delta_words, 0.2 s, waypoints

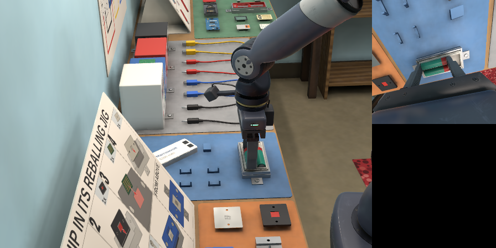R 113 660 972, -1 100 1, -1 -1 100, 64. Camera 695, -2 51 86, 100 4 0

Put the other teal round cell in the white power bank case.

R right 0 close 4
